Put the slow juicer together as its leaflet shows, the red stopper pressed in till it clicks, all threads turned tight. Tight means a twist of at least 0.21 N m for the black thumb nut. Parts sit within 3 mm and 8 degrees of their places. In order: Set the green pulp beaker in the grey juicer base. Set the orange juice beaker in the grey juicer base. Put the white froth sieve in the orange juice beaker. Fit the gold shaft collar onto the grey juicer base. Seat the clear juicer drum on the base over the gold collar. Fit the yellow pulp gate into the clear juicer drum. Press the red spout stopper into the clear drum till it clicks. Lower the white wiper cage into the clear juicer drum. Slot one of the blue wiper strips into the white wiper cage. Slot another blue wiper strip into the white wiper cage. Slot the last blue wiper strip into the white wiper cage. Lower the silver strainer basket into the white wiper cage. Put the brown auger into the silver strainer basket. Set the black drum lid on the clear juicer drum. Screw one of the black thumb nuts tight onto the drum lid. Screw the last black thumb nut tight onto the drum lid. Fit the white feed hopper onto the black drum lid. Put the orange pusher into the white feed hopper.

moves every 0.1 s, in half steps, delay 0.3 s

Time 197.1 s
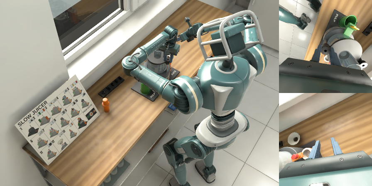C552 R569826617461577550579500561036e664778597 L545820559500600500410500543028e493776507

L500500500500390500500
L500500500500382500500
L500500500500380500500
L500500500500378500500e499488498
L500500500500378500500
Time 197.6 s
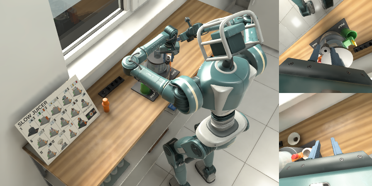C552 R569826617461577550579500561036e664778597 L545820559500600500402500482035e493775507

L500500500500380500500
L500500500500380500500
L500500500501380498500
L500500500501380498500
L500500500500380500500
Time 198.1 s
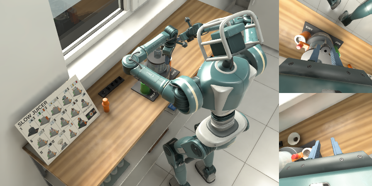C552 R569826617461577550579500561036e664778597 L545820559500600500472500404035e493773507

L500498500500380500500
L500500500500380500500
L500500500500380500500
L500500500500380500500e501484498
L500500500500378500500
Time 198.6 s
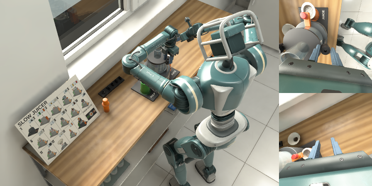C552 R569826617461577550579500561036e664778597 L545820559500600500565500424035e493772507

L500500500500378500500
L500500500500380500500
L500500500501380498500
L500500500501380498500
L500500500498380499500
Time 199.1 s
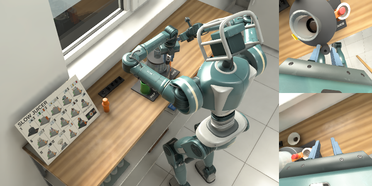C552 R569826617461577550579500561036e664778597 L545820559500600500593500536035e493769507

L500500500498382499500
L500500500500398500500
L500500500500424500465
L500500500500480500500
L500500500500536500500
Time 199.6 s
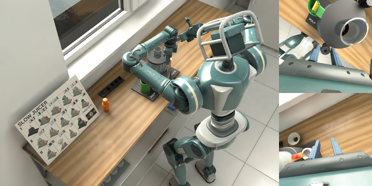C552 R569826617461577550579500561036e664778597 L546820559500600500511500599035e493767506

L500500500500574500500
L500500500500594500500
L500500500500600500500
L500500500500602500500
L500500500500602500500
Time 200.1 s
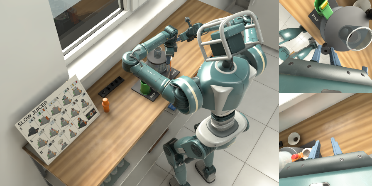C552 R569826617461577550579500561036e664778597 L546820559500600500507500600028e493768506

L500500500500602500500e500498500
L500500500502600501500
L500500500502600501500
L500500500500602500500
L500500500500602500500
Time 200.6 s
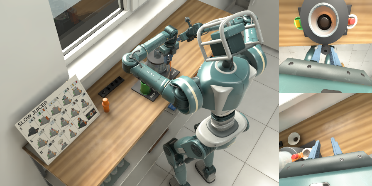C552 R569826617461577550579500561036e664778597 L545820559500600499584500554028e493769507

L500500500500602500500
L500500500500602500500
L500500500500602500500
L500500500500600500500
L500500500502602501500
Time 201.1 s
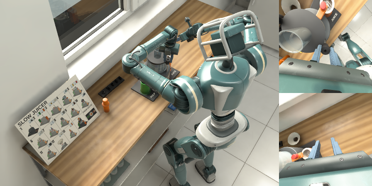C552 R569826617461577550579500561036e664778597 L545820559500600500594500465028e493771507

L500500500502602501500
L500500500502602501500
L500500500502602501500
L500500500502602501500
L500500500502598501500
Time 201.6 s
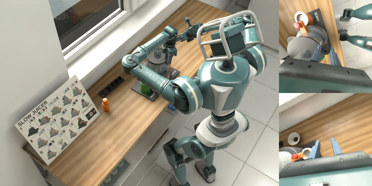C552 R569826617461577550579500561036e664778597 L545820559500600500528500404028e493773507

L500500500500576500500
L500500500500552500500
L502500501500540500500
L502500501500536500500
L500500500500534500500
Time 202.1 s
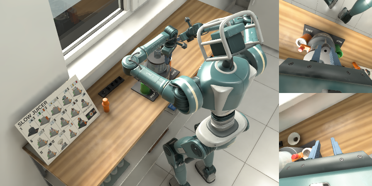C552 R569826617461577550579500561036e664778597 L545820559500600500447500415028e493775507

L500500500500536500500e499492498
L500500500500536500500
L500500500500498500500
hold
hold
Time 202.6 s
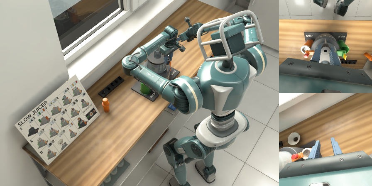C552 R569826617461577550579500561036e664778597 L545820559500600500424500434027e493774507

hold
hold
L500500500500508500500
L500500500500522500500
L500500500500540500500
L500500500500550500500
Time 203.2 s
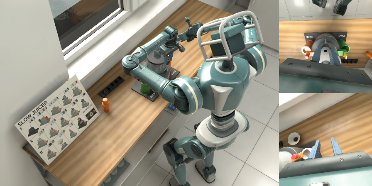C552 R569826617461577550579500561036e664778597 L545820559500600500422500437027e493774507

L500500500500546500500
L500500500500538500500
L501500498500524500500
hold
hold
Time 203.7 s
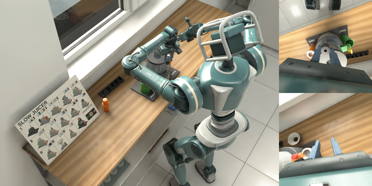C552 R569826617461577550579500561036e664778597 L545820559500600500406500465028e493774507

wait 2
L500500500500504500510
L500500500500502500509
L500500500
hold
L500492500
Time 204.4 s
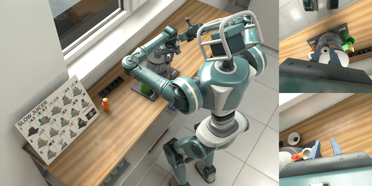C552 R569826617461577550579500561036e664778597 L545820559500600500404500472034e493775507

L500480500
L500456500
L500432500e508452502
L493426504498490499500e509436498
L481438516494472498500e509446498
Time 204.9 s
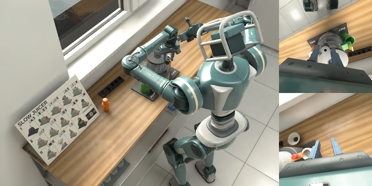C552 R569826617461577550579500561036e664778597 L545818559500600500404500472036e493774507

L463460529489448495540e508466500
L447482541486426490540e506486502
L439496549485412486540e503498503
L437500555486406484540e504506507
L437500557488404482540
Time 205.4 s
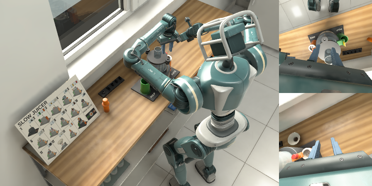C552 R569826617461577551579500561036e664778597 L541802562502600496412500453041e495762507

L436500559493404481540
L435500561498404479534
L435500563501404480500
L434510565505404481500
L432526566510404480500
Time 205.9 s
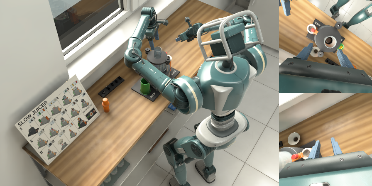C552 R569826617461577550579500561036e664778597 L525802577523597495478500402086e496763509

L433544562511412482500
L441552554512424487500
L458546538508446492500
L478530519505472497500
L493512509504490499500
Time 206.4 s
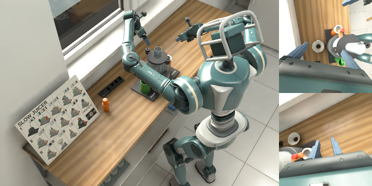C552 R569826617461577550579500561036e664778597 L507807594533591525561500421110e493769506

L499504502502498501500
hold
hold
hold
hold
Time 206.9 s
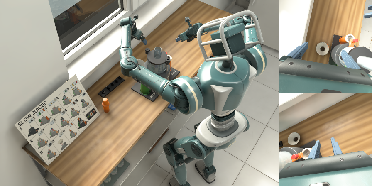C552 R569826617461577550579500561036e664778597 L501814599528588538580500439110e491773504

L499508498500498500500
L499520496
L499538496
L499550498
L498558499
L500558500
L500560500
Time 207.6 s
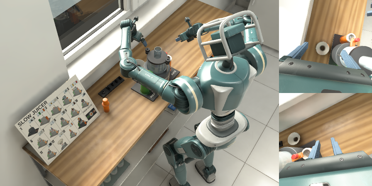C552 R569826617461577550579500561036e664778597 L501818598528588538580501440110e490775503

L500560500
L500560500
L500562500
L499562502e506522502
L499560502500498500500
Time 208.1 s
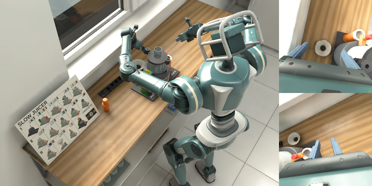C552 R569826617461577550579500561036e664778597 L501834598528588538580500440110e490783503

L500560500
L500560500
L500560500
L500560500
L500558500
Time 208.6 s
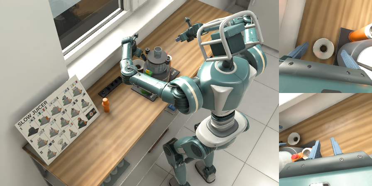C552 R569826617461577550579500561036e664778597 L501850598528588538580500440110e492790504

L500554500
L500540500
L500526500500500500490
L500512500
hold
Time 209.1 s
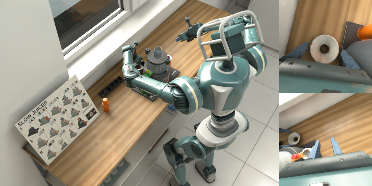C552 R569826617461577550579500561036e664778597 L501866598528588538580500440110e495798506

hold
L500500500
L500488500500500500496
L500470500
L498440499
L498418499
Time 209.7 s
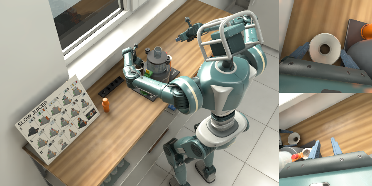C552 R569826617461577550579500561036e664778597 L501869598528588538580500440104e496800507

L500404500
L500402500
L500400500
L500400500
L502398501
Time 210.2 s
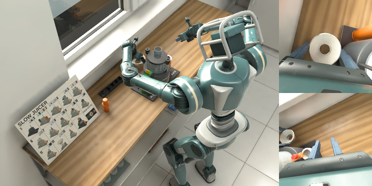C552 R569826617461577550579500561036e664778597 L501852598528588538580500440104e492791504

L502400499
L501400498
L501400498
L513400489
L530404475e493448479
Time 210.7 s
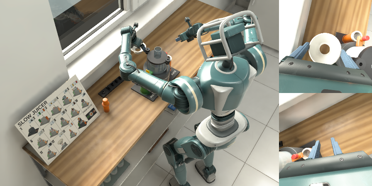C552 R569826617461577550579500561036e664778597 L501826598528588538580500440104e490779503

L553414450
L575430431
L588458421
L591480419
L582496427
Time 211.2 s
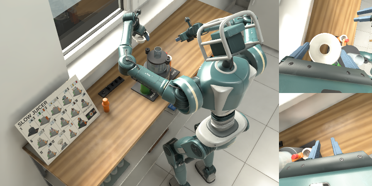C552 R569826617461577550579500561036e664778597 L505802594528588538581501441104e488766499

L566502439
L541506464
L519510484
L505510495
hold
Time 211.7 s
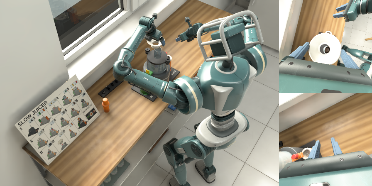C552 R569826617461577550579500561036e664778597 L528794573527588539581501441104e483762486

hold
hold
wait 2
L500502500
L500508500498502499500
L500518500e499500498
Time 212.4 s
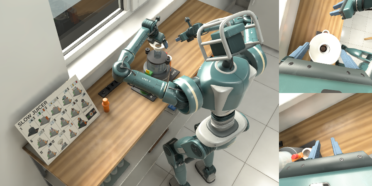C552 R569826617461577550579500561036e664778597 L531795571528588538580500441104e482762485

L500524500
L500520500
L500514500
L500508500
hold
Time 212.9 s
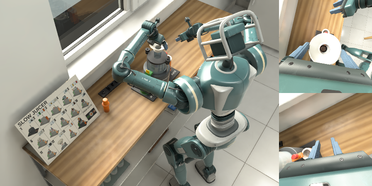C552 R569826617461577550579500561036e664778597 L531799571528588537580500440104e482763485

hold
L500500500
hold
hold
L500500500500500500510
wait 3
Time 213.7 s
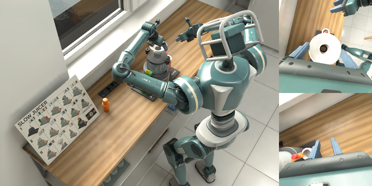C552 R569826617461577550579500561036e664778597 L531801571528588537580500440104e482764485

L500496500
L500486500
L500476500
L500468500
L488474490
L469486477499500502500
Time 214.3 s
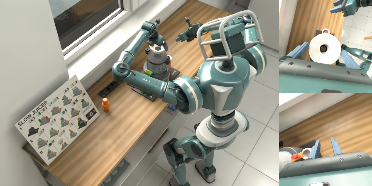C552 R569826617461577550579500561036e664778597 L531799571528588537580500440110e482763485

L445496458497500503460
L421500439495500505460
L404510426493500504460
L400526420493500504460
L400548420492500506460e489528412
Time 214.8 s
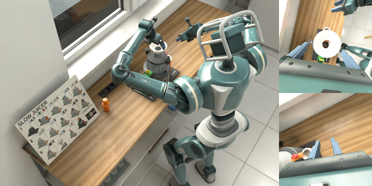C552 R569826617461577550579500561036e664778597 L525794566527589536580500440110e481762480

L399570422492500506460e495530414
L399586422492498506500e500534417
L397592422494498507500e505532421
L399594422495500505500
L399594422493500504500
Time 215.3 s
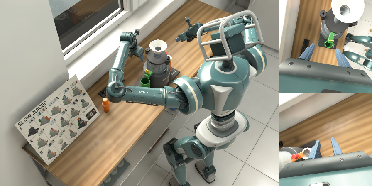C552 R569826617461577550579500561036e664778597 L498804546523592531580500440065e477769457

L399594422492500506500
L397592422494500507500
L406586428494500507500
L421572439495500505500
L447550458495500505500
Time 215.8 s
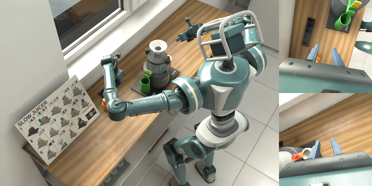C552 R569826617461577550579500561036e664778597 L471829525519595525580500440043e479777439

L472526480
L489508493
hold
L500500500
hold
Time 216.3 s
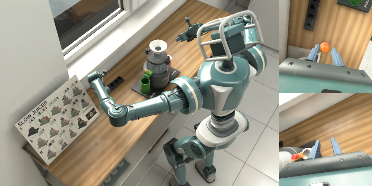C552 R569826617461577550579500561036e664778597 L454845511515597521580500440043e480780435

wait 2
L502502499
L503506497
L504518495501498498500
L503528497
L501536498
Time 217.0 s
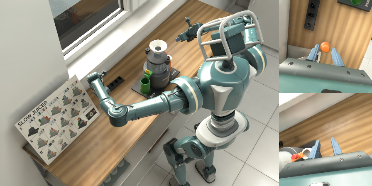C552 R569826617461577550579500561036e664778597 L454845510515597521580500440043e480780434

L500538500
L500530500
L500520500499500502483
hold
L500502500500500500500
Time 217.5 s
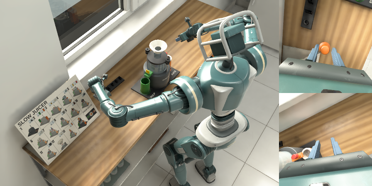C552 R569826617461577550579500561036e664778597 L454852510516596521581500441043e480781435

hold
L500498500
L500486500
L500468500500500500496
L500442500
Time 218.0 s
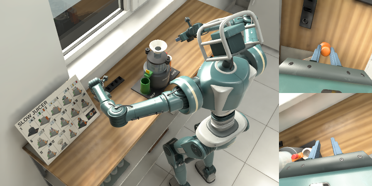C552 R569826617461577550579500561036e664778597 L454855510515597521581500441029e480782435

L500418500
L502404501
Re499500502 L509400507e501478496
L529400523
L551400541
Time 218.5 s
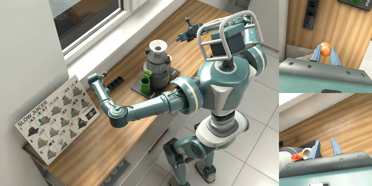C552 R569826617461577550579500561036e664778597 L454844510515597521581500441028e480780433

L575400560
L590400572
L599400577e487466563
L600400580e489456576
L599398579e495450588
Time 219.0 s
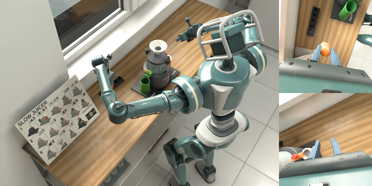C552 R569826617461577550579500561036e664778597 L464817518515597521581500441028e479775437

L599400577e501448594
L599402577e510442598
L599408579e520440599
L599428579e529446599
L599450579e535454593
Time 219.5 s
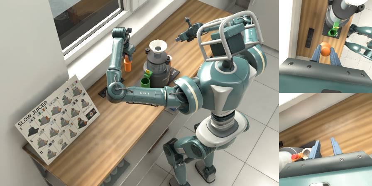C552 R569826617461577551579500561036e664779597 L490790539515597521581500441028e477763458

L599474577
L595492576
L581502566
L563508550
L536524529
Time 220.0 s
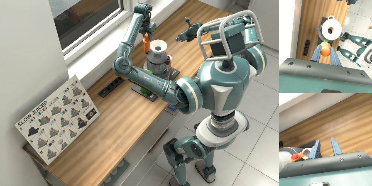C552 R569826617461577551579500561036e664778597 L517773560515597521581500441028e486750484

L514538510
L501534502
L498520499
hold
hold
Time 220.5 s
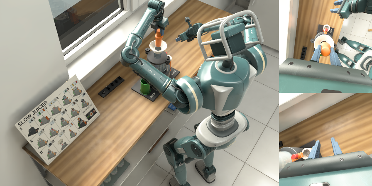C552 R569826617461577550579500561036e664778597 L531778571515596521581500441028e492749496

L500500500
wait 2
L499504502500502500500
L499510502
L499520502
L500530500
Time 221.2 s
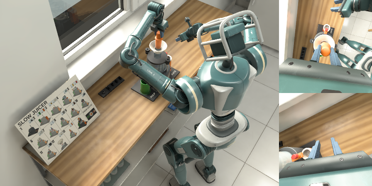C552 R569826617461577550579500561036e664778597 L531780571515596521581500441028e491751496

L500538500
L500544500
L500544500
L500542500e495512496
L500538500
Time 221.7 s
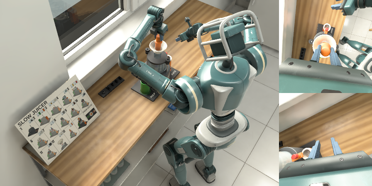C552 R569826617461577550579500561036e664778597 L531788571516596521580500440028e490754496

L500532500
L500522500
L500514500
hold
L498504499
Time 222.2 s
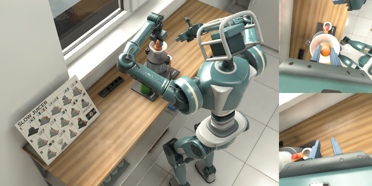C552 R569826617461577550579500561036e664779597 L531798571516596521580500440028e488758495

hold
L500500500
hold
hold
L500500500500500500510
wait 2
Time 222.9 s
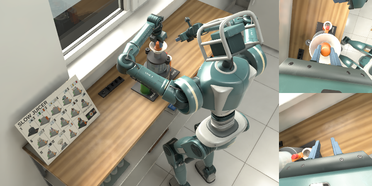C552 R569826617461577550579500561036e664779597 L531800571516596521580500440028e488759495

hold
L500494500
L500484500
L500468500
L500454500
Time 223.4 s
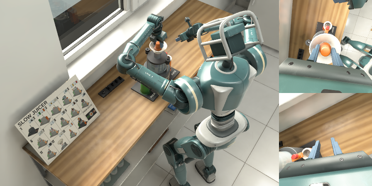C552 R569826617461577550579500561036e664779597 L531799571516596521580500440038e488759495

L493452496
L475464491
L447480481
L416492473
L396498465
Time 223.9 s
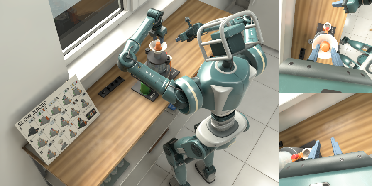C552 R569826617461577550579500561036e664779597 L530790571516596521580500440038e489755495

L386502460
L399502466e480508451
L428500476
L458500486
L483500493
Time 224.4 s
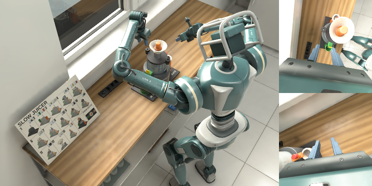C552 R569826617461577550579500561036e664779597 L505788562516596521580500440038e483758483

L494500498
hold
hold
hold
hold
